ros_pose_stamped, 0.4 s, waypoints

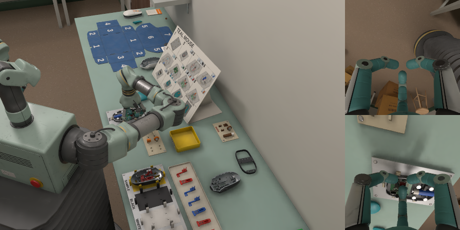R 504 -130 26, 1 -3 -100, -31 95 -3, 20, tips 0 -19 133, 16 9 132, -14 9 132. L 371 382 133, 0 0 -100, 28 -96 0, 18, tips 0 17 133, 14 -9 133, -15 -9 132. Base. Camera -545 -657 1175, 68 21 -70, 31 -95 1
right_pose: {position: {x: 0.5045, y: -0.1298, z: 0.0263}, orientation: {x: -0.158, y: 0.987, z: -0.014, w: 0.005}}
right_gripper: {position: 0.0196}
right_thumb: {thumb_x: 0.0000, thumb_y: -0.0186, thumb_z: 0.1327}
right_index: {index_x: 0.0157, index_y: 0.0093, index_z: 0.1323}
right_middle: {middle_x: -0.0141, middle_y: 0.0086, middle_z: 0.1323}
left_pose: {position: {x: 0.3713, y: 0.3823, z: 0.1333}, orientation: {x: 0.990, y: 0.141, z: 0.002, w: 0.001}}
left_gripper: {position: 0.0179}
left_thumb: {thumb_x: 0.0000, thumb_y: 0.0171, thumb_z: 0.1325}
left_index: {index_x: 0.0145, index_y: -0.0085, index_z: 0.1329}
left_middle: {middle_x: -0.0148, middle_y: -0.0085, middle_z: 0.1324}
base: {forward: 0.0000, left: 0.0000, turn_left: 0.000}

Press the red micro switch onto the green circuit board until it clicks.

right_pose: {position: {x: 0.5078, y: -0.1262, z: 0.0260}, orientation: {x: -0.159, y: 0.987, z: -0.014, w: 0.006}}
right_gripper: {position: 0.0309}
right_thumb: {thumb_x: 0.0000, thumb_y: -0.0187, thumb_z: 0.1327}
right_index: {index_x: 0.0159, index_y: 0.0093, index_z: 0.1323}
right_middle: {middle_x: -0.0297, middle_y: 0.0154, middle_z: 0.1392}
left_pose: {position: {x: 0.3718, y: 0.3822, z: 0.1330}, orientation: {x: 0.990, y: 0.141, z: 0.001, w: 0.001}}
left_gripper: {position: 0.0184}
left_thumb: {thumb_x: 0.0000, thumb_y: 0.0169, thumb_z: 0.1327}
left_index: {index_x: 0.0151, index_y: -0.0087, index_z: 0.1328}
left_middle: {middle_x: -0.0150, middle_y: -0.0086, middle_z: 0.1326}
base: {forward: 0.0002, left: 0.0001, turn_left: 0.000}
